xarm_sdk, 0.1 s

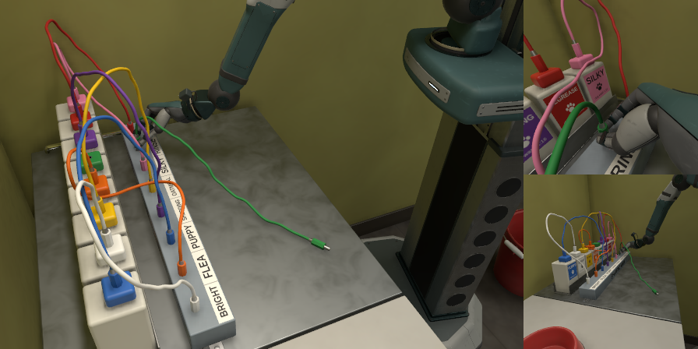R 775 -91 79, 69 44 -57, 54 -84 0, 2, tips 15 34 124, 16 57 125, 7 45 62. Base. Camera 636 862 726, -13 -76 -64, -99 16 1
arm.set_servo_cartesian([775.1, -91.0, 79.1, 179.6, -55.1, 32.8])
arm.set_gripper_position(16)
arm.move_thumb(15.2, 34.3, 123.9)
arm.move_index(15.8, 57.4, 125.5)
arm.move_middle(6.6, 44.8, 62.4)
base.move(0.0, 0.0, 0.0)

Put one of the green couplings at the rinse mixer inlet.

arm.set_servo_cartesian([778.3, -90.6, 78.8, 180.0, -50.1, 34.4])
arm.set_gripper_position(0)
arm.move_thumb(17.9, 59.2, 113.5)
arm.move_index(20.5, 32.9, 114.2)
arm.move_middle(6.6, 44.8, 63.2)
